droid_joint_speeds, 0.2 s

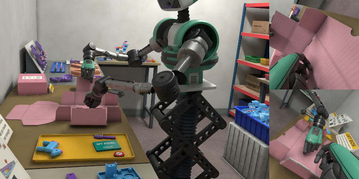R joints 44 39 -34 93 91 -79 -57, 488 -118 115, 1 18 -98, 4 98 18, 23, tips 16 16 107, 18 65 108, 6 44 75, -10 40 66, -21 39 60. L joints 52 40 -68 96 73 -45 -54, 492 43 1, 34 -3 -94, 3 100 -2, 27, tips 16 -17 107, 16 -76 108, 6 -43 74, -10 -41 66, -22 -39 60. Torso joints 256. Base. Camera 546 1434 495, -18 -95 -25, -98 17 6

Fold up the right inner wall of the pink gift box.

[0.06, 0.02, -0.05, 0.01, -0.08, -0.07, 0.06, 0.79, 0.000, 0.000, 0.000, 0.000, -0.015, 0.000, 0.000, 0.000, 0.000, 0.000, 0.000, 0.000, 0.000, 0.000, 0.000, 0.00, 0.00, 0.00, 0.00, 0.00, 0.00, 0.00, 0.69, 0.006, 0.002, -0.004, 0.000, 0.000, 0.000, 0.000, 0.000, 0.000, 0.000, 0.000, 0.000, 0.000, 0.000, 0.000, 0.000, 0.000, 0.000, 0.00]
